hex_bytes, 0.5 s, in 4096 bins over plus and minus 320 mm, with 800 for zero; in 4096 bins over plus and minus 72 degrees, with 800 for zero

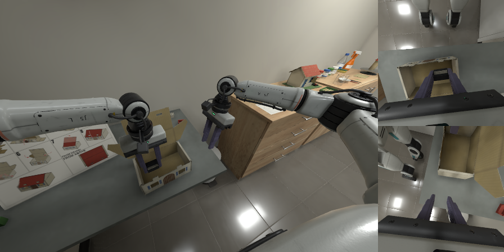R 85 421 390, -18 98 -10, -50 0 87, 40. L -140 426 273, -1 100 0, -87 -1 -49, 43. Base. Camera 541, 0 64 77, 100 0 0

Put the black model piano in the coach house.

800800800800800800B0F8038018FD800800800B70800800800
